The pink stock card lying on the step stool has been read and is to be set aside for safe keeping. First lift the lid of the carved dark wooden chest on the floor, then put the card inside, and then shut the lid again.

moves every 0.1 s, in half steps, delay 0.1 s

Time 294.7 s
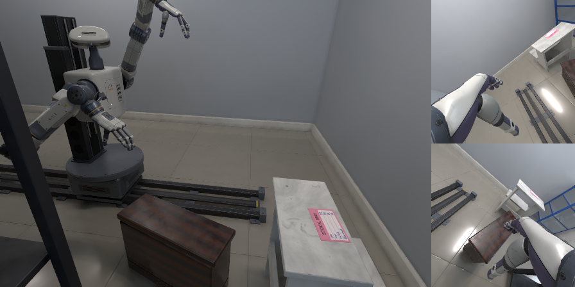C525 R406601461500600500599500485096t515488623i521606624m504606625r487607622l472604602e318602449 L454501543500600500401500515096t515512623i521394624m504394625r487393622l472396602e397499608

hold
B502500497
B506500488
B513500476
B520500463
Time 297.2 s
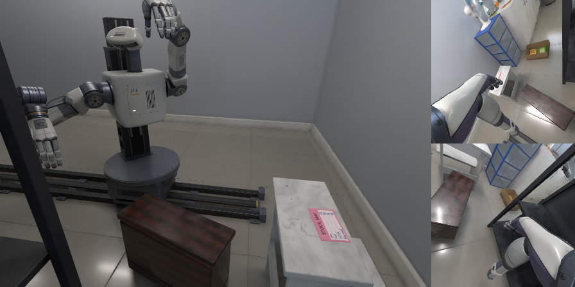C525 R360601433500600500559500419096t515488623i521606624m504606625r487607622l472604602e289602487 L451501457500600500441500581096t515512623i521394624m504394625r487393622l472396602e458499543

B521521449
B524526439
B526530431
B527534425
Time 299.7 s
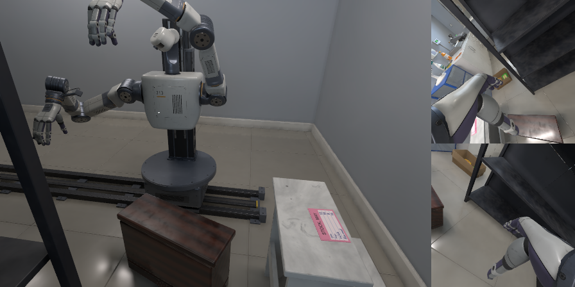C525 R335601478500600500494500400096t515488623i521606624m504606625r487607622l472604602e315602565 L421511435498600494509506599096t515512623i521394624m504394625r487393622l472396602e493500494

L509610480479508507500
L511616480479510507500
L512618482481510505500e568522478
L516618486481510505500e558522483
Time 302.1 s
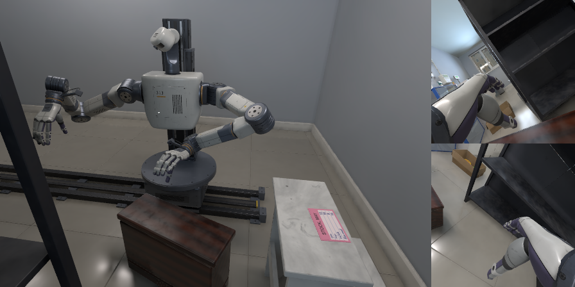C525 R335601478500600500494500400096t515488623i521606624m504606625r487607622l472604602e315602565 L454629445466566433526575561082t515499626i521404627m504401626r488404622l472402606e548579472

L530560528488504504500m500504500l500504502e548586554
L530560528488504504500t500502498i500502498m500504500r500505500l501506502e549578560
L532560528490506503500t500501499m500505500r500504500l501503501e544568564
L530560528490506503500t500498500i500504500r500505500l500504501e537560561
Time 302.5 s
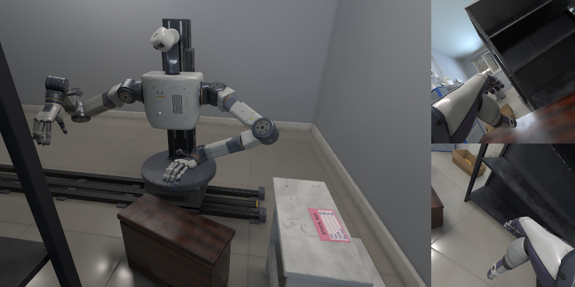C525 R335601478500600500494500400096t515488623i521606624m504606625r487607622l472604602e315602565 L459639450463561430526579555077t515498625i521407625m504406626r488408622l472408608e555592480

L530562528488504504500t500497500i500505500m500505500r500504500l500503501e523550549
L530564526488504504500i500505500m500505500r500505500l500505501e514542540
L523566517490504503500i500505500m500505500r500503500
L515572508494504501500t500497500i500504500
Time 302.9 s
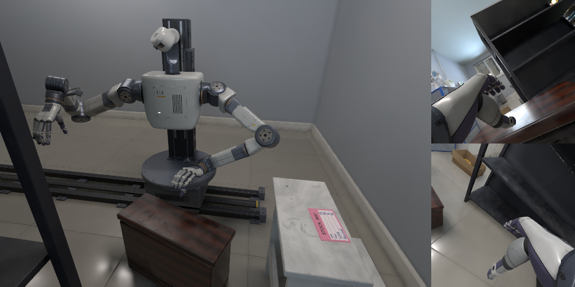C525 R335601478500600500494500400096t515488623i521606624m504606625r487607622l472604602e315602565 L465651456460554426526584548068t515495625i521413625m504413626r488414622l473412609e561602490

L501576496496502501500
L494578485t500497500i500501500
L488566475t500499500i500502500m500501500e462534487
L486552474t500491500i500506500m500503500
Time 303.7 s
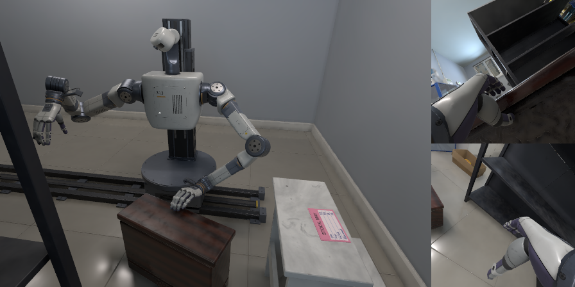C525 R335601478500600500494500400096t515488623i521606624m504606625r487607622l472604602e315602565 L462672449458552426526585546058t515490625i521416625m504416626r488415622l473413609e551614490

L494500489
hold
hold
L499494494t501497500
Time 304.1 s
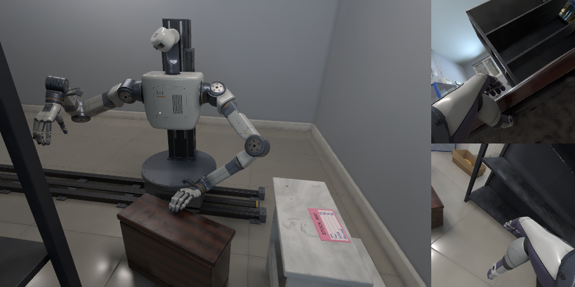C525 R335601478500600500494500400096t515488623i521606624m504606625r487607622l472604602e315602565 L461672448459553426526585547062t515493624i521416625m504416626r488415622l473413609e550614489

L499488496t501498500i500501500m500501500r500504500l500504500
L500478498498500500500t501493500i500503500m500502500r500507500l500506500
L502468500500500500500t500490500i500504500e511480494
L499456496504500497500m500502499l500503500
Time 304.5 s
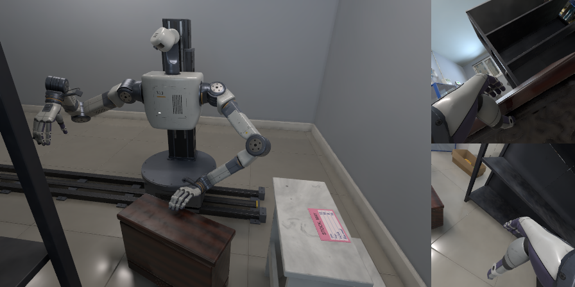C525 R335601478500600500494500400096t515488623i521606624m504606625r487607622l472604602e315602565 L461670448459554426526584547061t515494624i521418625m504417626r488420622l473418609e551613489

L494444489506500497500t500490500i500502500
L486432476511500494500t500488500i500502500m500502500r500501500
L480428460517500491500t500488500i500502500m500501500e513444476
L472430449521500489500t500487500i500502500m500501500e505438467
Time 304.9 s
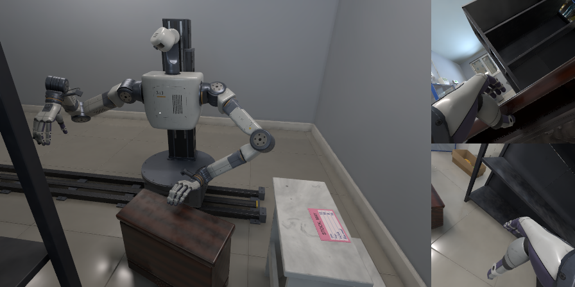C525 R335601478500600500494500400096t515488623i521606624m504606625r487607622l472604602e315602565 L459658444461561431530579554055t515490624i521421625m504420625r488422622l473420609e555604486

L470434444522500487500t500486499i500505500m500504500r500503500l500503500e494438462
L465440438522500487500t501485498i500506499r500504500l500504500e488438459
L464444436524500486500t501485498i500507499m500506500r500505500l500505500e479434457
L462448433526500486500t501484498i500507499m500506499r500505500l500505500e469428452
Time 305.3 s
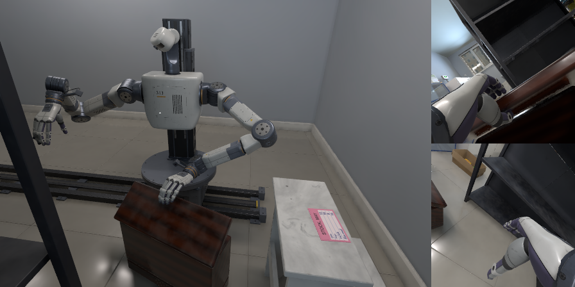C525 R335601478500600500494500400096t515488623i521606624m504606625r487607622l472604602e315602565 L454648434467573440535568564043t515483624i521426625m504423625r488425622l473423609e554595480

L462456435528500484500t501489499r500505500l500505500e461424451
L462464435528500484500t500504501i500496501m500499501r500497500l500498500e455426454
L465472438526500484500t499509501m500498501l500496500e451426459
L470482446522500487500t500509501e450432465
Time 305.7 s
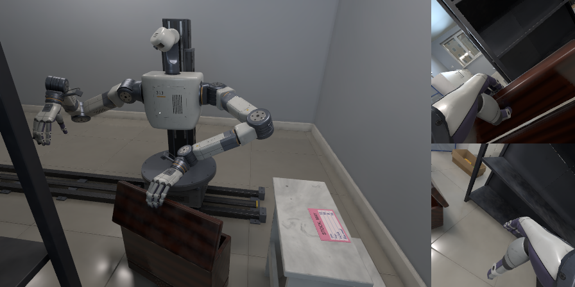C525 R335601478500600500494500400096t515488623i521606624m504606625r487607622l472604602e315602565 L447641422475586456542551575034t515477624i521429625m504427625r488428622l472426609e547581471

L473490451521500489500t500505501
L476496457519500491500t500501500
L478496463517500491500t500498500
L485498470513500492500
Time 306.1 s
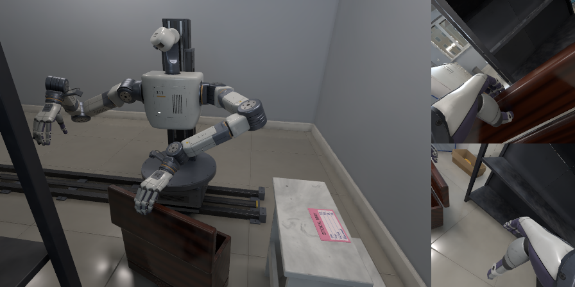C525 R335601478500600500494500400096t515488623i521606624m504606625r487607622l472604602e315602565 L441639412483594470546535582043t515483625i521426625m504426625r488425622l472422609e535567464

L489498477509500495500t500498500
L492500487
L495500491502500498500t500499500
L497500494502500498500l500502500
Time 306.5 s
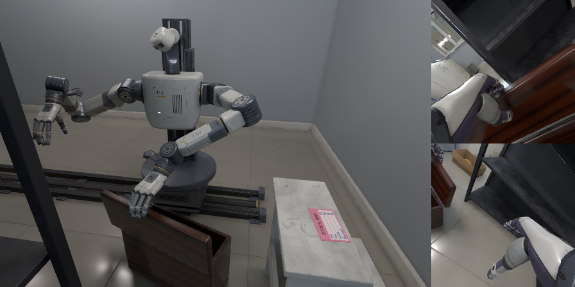C525 R335601478500600500494500400096t515488623i521606624m504606625r487607622l472604602e315602565 L440639409485595474547530583041t515482625i521426625m504426625r488425622l472422609e531564463

L497500492
L497500494502500500500
L497502494
L497502494502498500500l501503500
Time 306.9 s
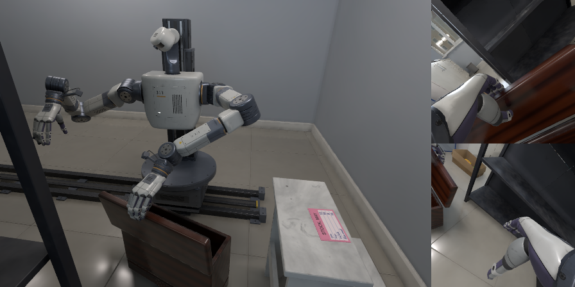C525 R335601478500600500494500400096t515488623i521606624m504606625r487607622l472604602e315602565 L439639407486596475547529583041t515481625i521426625m504426625r488424622l472422609e529564462

L497502494
L497500496502500500500
hold
hold
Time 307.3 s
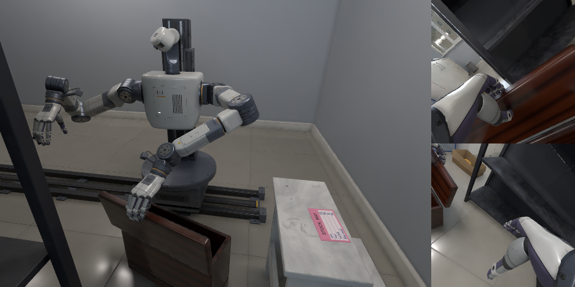C525 R335601478500600500494500400096t515488623i521606624m504606625r487607622l472604602e315602565 L438639406486596476547527584041t515481625i521426625m504426625r488424622l473424609e528563462

Ll499499500
hold
L500492498m500499500l499498500
L497480496e496478501
L497464494t500501500i500498500m500498500r500499500l500498500
L495450495
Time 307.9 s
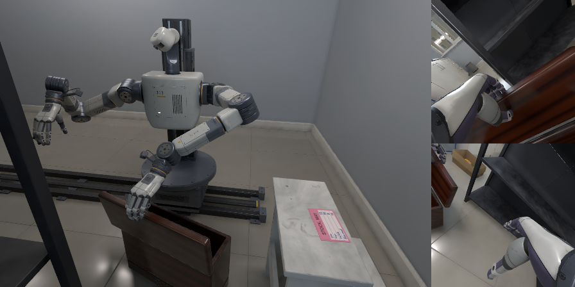C525 R335601478500600500494500400096t515488623i521606624m504606625r487607622l472604602e315602565 L438638406486596476547528584041t515481625i521426625m504425625r488424622l472423609e528562462

L505442491500498498500t500502500i500498500m500498500r500498500l500498500
L520442487499496494500
L548450485501492490500l500499500e514442516
L576456483502488484500e526438523
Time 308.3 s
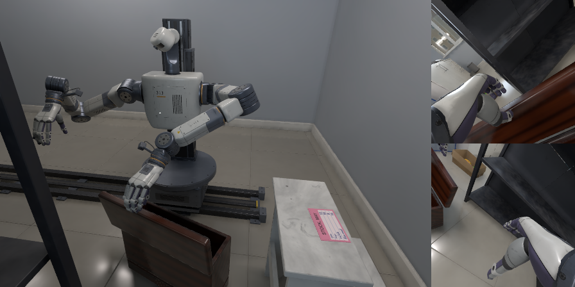C525 R335601478500600500494500400096t515488623i521606624m504606625r487607622l472604602e315602565 L441626404489596476546527585045t515483625i521423625m504423625r488423622l472421609e529550464

L596462482501484482500e534444527
L606466478501482480500e543462528
L608466478501482480500e548480527
L606466478503484477500e546484528
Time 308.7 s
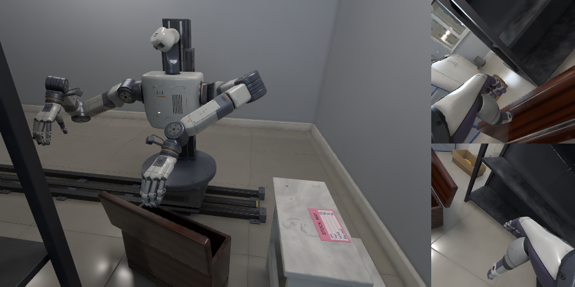C525 R335601478500600500494500400096t515488623i521606624m504606625r487607622l472604602e315602565 L458619401502597476541522589045t515483625i521423625m504423625r488423622l472420609e535543468

L604464481501484478500e546494526
L604466479501482478500
L608468478501482480500
L606470478501484480500e534496523
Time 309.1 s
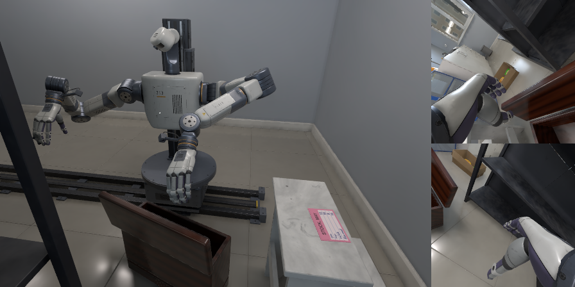C525 R335601478500600500494500400096t515488623i521606624m504606625r487607622l472604602e315602565 L479612396519596478533515593045t515483625i521423625m504423625r488423622l472420609e544541473

L608476478501482478500t500501500i500499500m500499500r500499500l500499500e535506521
L606484478501482478500e527506516
L608488478501482478500t500502500i500498500m500498500r500498500l500498500
L610492478501482478500t500502500i500498500e526516512
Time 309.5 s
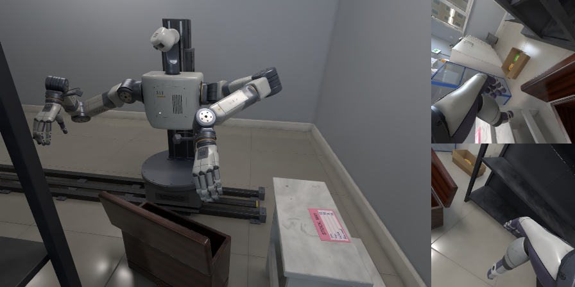C525 R335601478500600500494500400096t515488623i521606624m504606625r487607622l472604602e315602565 L502607392535592482523511597046t515484625i521423625m504422625r488422622l472420609e551541478

L610498478501482478500t500503500i500497500m500498500r500497500l500498500
L612504478503482477500r500498500l500498500
L612502476501482478500t500503500i500497500m500498500r500497500l500497500
L612502476501482478500m500498500l500498500e515528504
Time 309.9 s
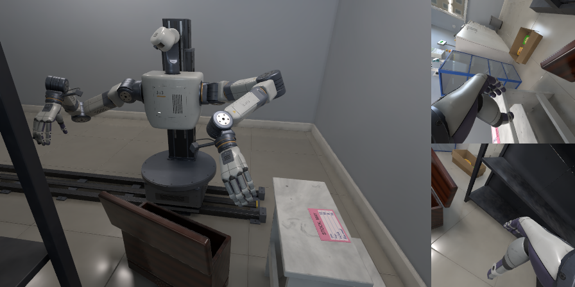C525 R335601478500600500494500400096t515488623i521606624m504606625r487607622l472604602e315602565 L527606387552585489511506599052t515486625i521420625m504420625r488419622l472417609e556545480

L610504478501484478500t500503500i500498500m500497500r500498500l500498500e510524501
L612504478501484478500
L612500476501482478500t500503500i500498500m500497500r500498500l500498500e501522496
L610502476501482478500i500498500r500498500e501532494
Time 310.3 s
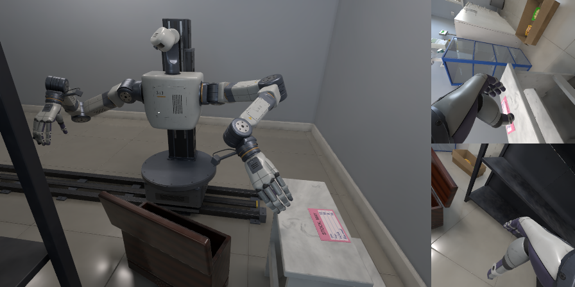C525 R335601478500600500494500400096t515488623i521606624m504606625r487607622l472604602e315602565 L550606383565576496500505600057t515489625i521418625m504417625r488417622l472415609e557549480

L606506478501484480500t500502500i500497500m500498500r500497500e497526490
L594504482499486482500i500498500r500498500l500499500
L571500486500488486500l500499500
L543500490501494490500
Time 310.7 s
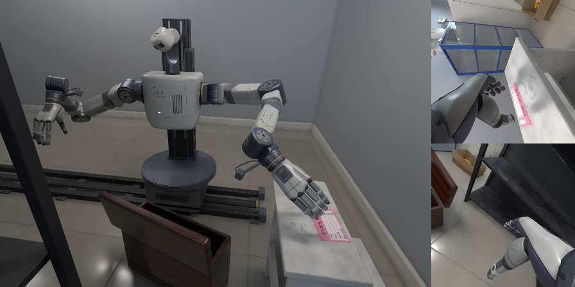C525 R335601478500600500494500400096t515488623i521606624m504606625r487607622l472604602e315602565 L571606379574567505489505599062t515491625i521415625m504415625r488414622l472413609e556554477

L518500495499498494500
hold
L500500500
hold
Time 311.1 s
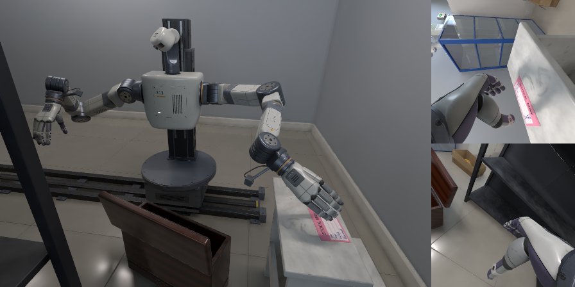C525 R335601478500600500494500400096t515488623i521606624m504606625r487607622l472604602e315602565 L575606378577564506487506599062t515491625i521415625m504415625r488414622l472412609e555555477

hold
L510508499
L520518497
L532528497
L538534496
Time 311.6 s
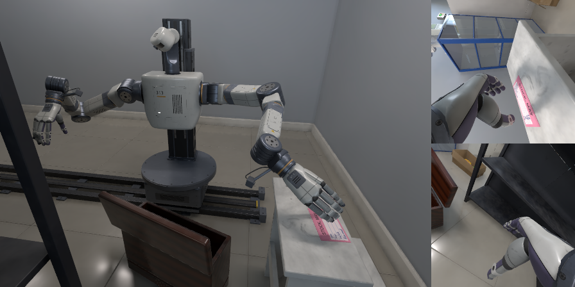C525 R335601478500600500494500400096t515488623i521606624m504606625r487607622l472604602e315602565 L578609378577564506487506599062t515491625i521415625m504415625r488414622l472412609e556556477

L538534496
L532530495
L520526497
L512522498
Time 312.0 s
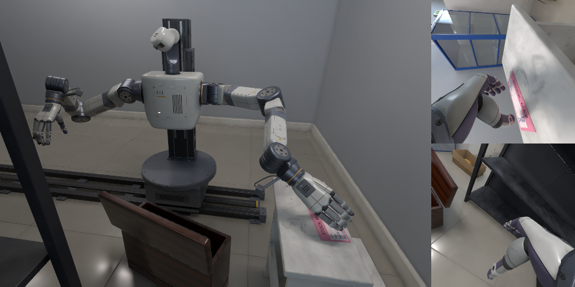C525 R335601478500600500494500400096t515488623i521606624m504606625r487607622l472604602e315602565 L584614377577564506487506599062t515491625i521415625m504415625r488414622l472412609e556560477

L504518499
L502512500
hold
L502504500
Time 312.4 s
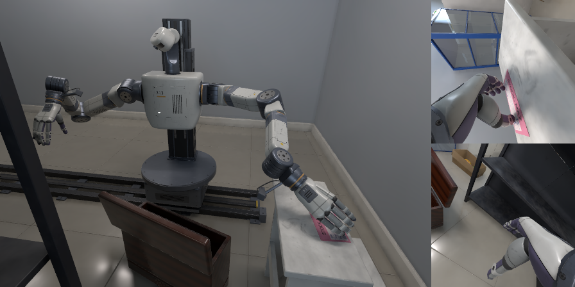C525 R335601478500600500494500400096t515488623i521606624m504606625r487607622l472604602e315602565 L585618377577564506487506599062t514491625i521415625m504415625r488414622l472412609e556562476

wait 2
Lt501500500
hold
Lt502501500
hold
Li501500500
L500502500502498500500t502505500i501496500m500496500r500496500l500496499
L498504500501498494500t503506500i501495500
L498504500503500490500t502510500i501491500m500493500r500493500l500494498
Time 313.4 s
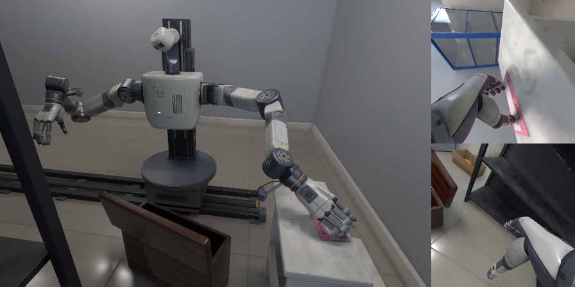C525 R335601478500600500494500400096t515488623i521606624m504606625r487607622l472604602e315602565 L586618377577564507487506599066t515494625i521413625m504413625r488412622l472410609e556562476

L498506498502500488500t502509499i501492500
L498506498503500490500t503511499i501490499m500494500r500494500l500495498
L498506498503500490500i500493499m500496500
L498504500503500490500i500495499e495512495
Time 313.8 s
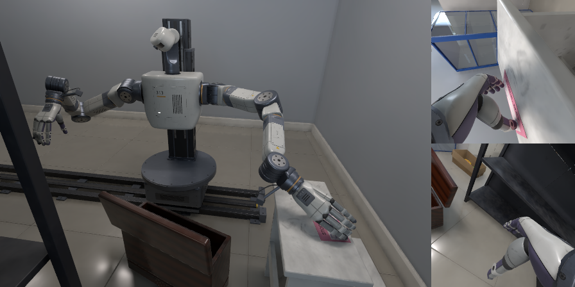C525 R335601478500600500494500400096t515488623i521606624m504606625r487607622l472604602e315602565 L585618376582556508487505599087t515505624i522401625m504405625r488405622l472404606e553563474

L500504500503498492500
Li500502501
L500502500500500498500t502500500i500504501e503506504
Lt502499500i500505501e504506501
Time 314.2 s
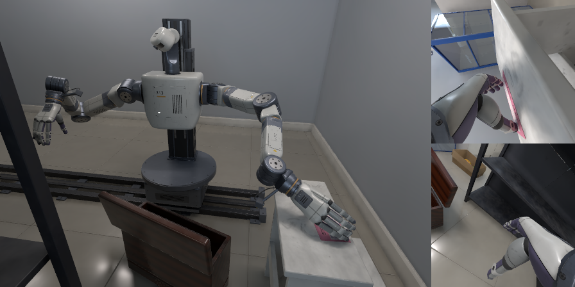C525 R335601478500600500494500400096t515488623i521606624m504606625r487607622l472604602e315602565 L585618377584553509487505599090t515507624i521400625m504404625r488404622l473403606e552565474

Lt501494501i500503501
Lt500489502i500504501m500502500
Lt500488502i500504501
L498502500500500498500t501493501
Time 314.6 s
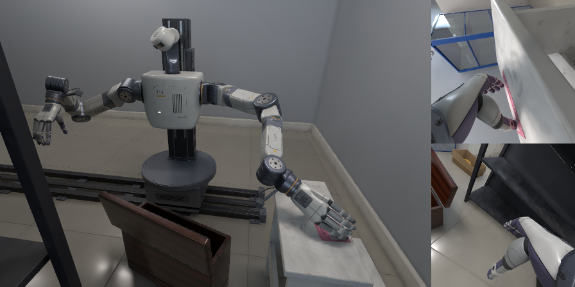C525 R335601478500600500494500400096t515488623i521606624m504606625r487607622l472604602e315602565 L585618377585553509487505599081t514501625i520404626m504405625r488404622l473403606e553565474

L494504501501500494500t501498500i501502500
L490506499502500488500t501501500i501500500m500499500
L484506500502500484500t501503500
L476506503502498488500
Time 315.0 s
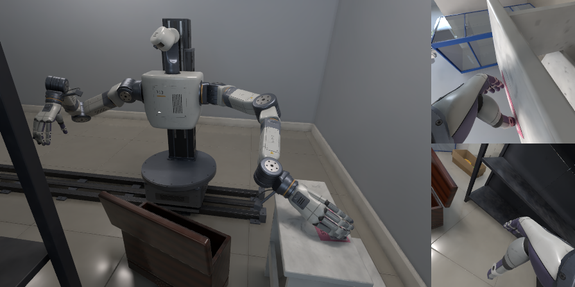C525 R335601478500600500494500400096t515488623i521606624m504606625r487607622l472604602e315602565 L584619377587548509487505599076t514497625i520406626m504406625r488404622l473403606e552566473

L466504505501498494500t501503500m500499500
L454504507
L451502507t501500500
L449502508t502497500i501502500m500501500
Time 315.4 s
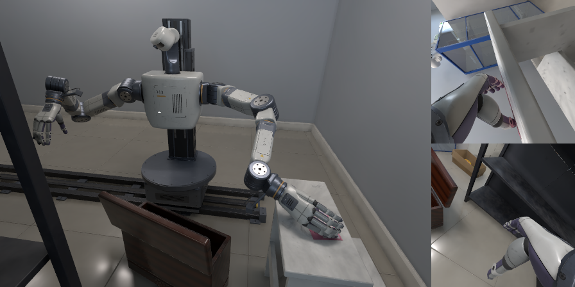C525 R335601478500600500494500400096t515488623i521606624m504606625r487607622l472604602e315602565 L577619378590544510486506599079t513499625i520405626m504405625r488404622l473403606e550566472

L448502506t502494500i501503500
L449502508t502496500
L449502508t501500500i501501500e484494490
L449502508t501503500i501499500e485492492
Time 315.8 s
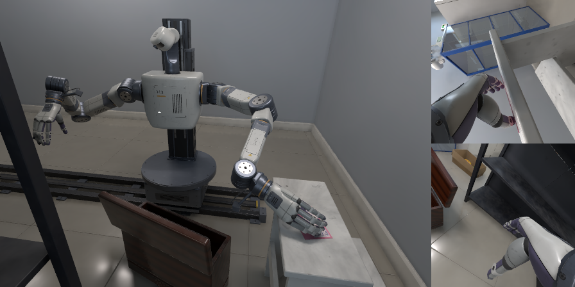C525 R335601478500600500494500400096t515488623i521606624m504606625r487607622l472604602e315602565 L566619380589544510486506599073t514494625i520407626m504406625r488404622l473403606e547565470

L448502506t501504500m500499500e482496490
L453502507t501504500e482494490
L458502506i501499500
L470502504t502503500
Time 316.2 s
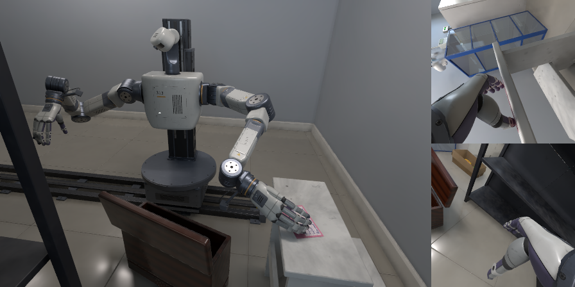C525 R335601478500600500494500400096t515488623i521606624m504606625r487607622l472604602e315602565 L557619381589544510487506599078t513499625i520406626m504405625r488404622l473403606e544564469

L484502502
Li501499500
Lt502499500i501500500
Lt502498500i501501500
L498502498
hold
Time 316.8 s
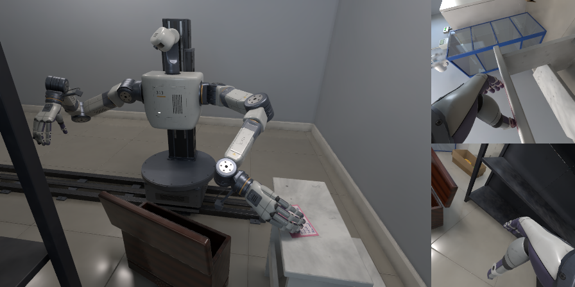C525 R335601478500600500494500400096t515488623i521606624m504606625r487607622l472604602e315602565 L555619381589544510486506599079t514499625i520405626m504405625r488404622l473403606e544564468

L498498500t501501500i501500500
L498490500
L494482501504502499500
L486474504510506501500t501501500l500501500
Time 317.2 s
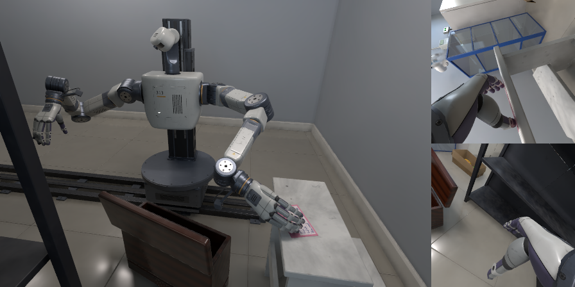C525 R335601478500600500494500400096t515488623i521606624m504606625r487607622l472604602e315602565 L555618381589544510486505599079t514499625i521405626m504405625r488404622l473403606e544564468

L475474510520510499500t501500500r500503500l500502501
L466480517532514499500t501492501i500504501m500503500
L462488518540516498500t500501500i500499500m500501500r500504500l500503502
L470494517538516498500t500489501i500506501m500504500
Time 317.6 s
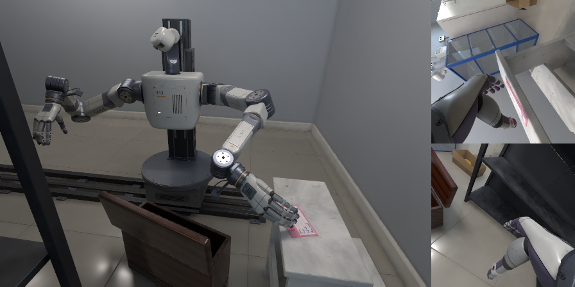C525 R335601478500600500494500400096t515488623i521606624m504606625r487607622l472604602e315602565 L549613384590542510494489599075t515496625i521407626m504406625r488406622l473405607e544559469

L475498512534514499500t500502499i500500499m500503500r500503500l500501500
L482502513536516499500t500501499i500501499m500503500l500502501
L484506513542518498500t500503499i500500499m500503500r500502500e492488497
L486510512546520497500t500498500i500501500m500502500e487486496
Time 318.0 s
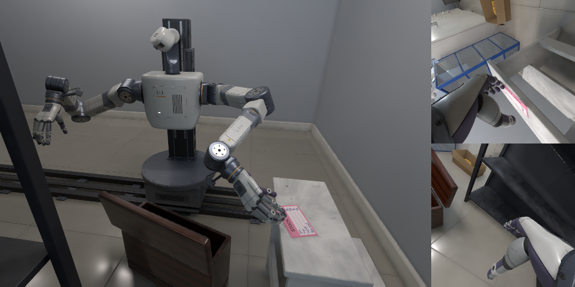C525 R335601478500600500494500400096t515488623i521606624m504606625r487607622l472604602e315602565 L545613387592538510505463593072t515496625i521408625m504409625r488410622l473409609e543557469

L488512512552522498500t500487500i500507501m500504500r500502500l500501500e485494492
L490516514558524498500t500497500i500503500m500501500
L494520513560526497500t500490500i500507500m500504500r500502500l500502501
L494522511558526498500t500504500i500500499m500501500r500502500
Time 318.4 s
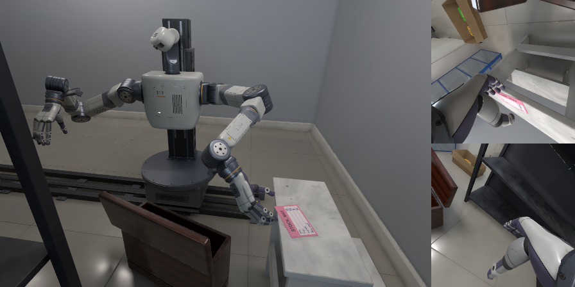C525 R335601478500600500494500400096t515488623i521606624m504606625r487607622l472604602e315602565 L543615389594533509515436575061t515488625i521413626m504413625r488411622l473410609e541556468

L497520510554522498500t500501500i500499500r500502500l499502500
L497518510550522499500t500505500i500499500m500501500r500502500
L497516508548522499500t500501499i500502500r500502500l500501500
L499516508546520497500i500502500
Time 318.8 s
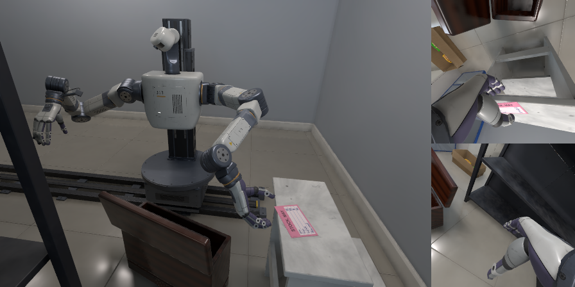C525 R335601478500600500494500400096t515488623i521606624m504606625r487607622l472604602e315602565 L542619391596529505524413542062t515490625i521413625m504414625r488413622l473413609e537559465

L497518508546520497500t500499500m500501500r500502500l500502500
L499516508542518498500t500492500i500504500m500504500
L499510508532514499500t500499500i500501500m500501500l500501500
L499506504518508499500t500501500e483502494
